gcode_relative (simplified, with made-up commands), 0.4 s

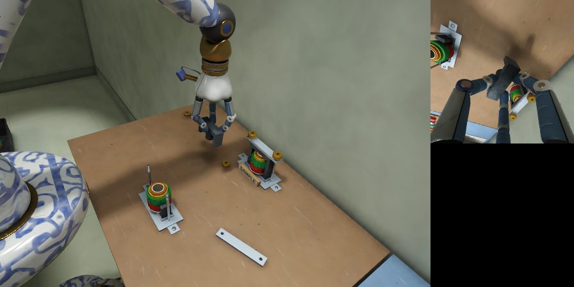R 550 -3 1008, 0 -1 -100, 100 -1 0, 32, tips 0 -18 147, 20 17 148, -21 17 148. Base. Camera 216 -487 1430, 45 63 -64, 84 -54 6

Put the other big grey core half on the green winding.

G91 G1 X-81.8 Y-26.0 Z32.0 A0.2 B0.1 C0.5 S16.2
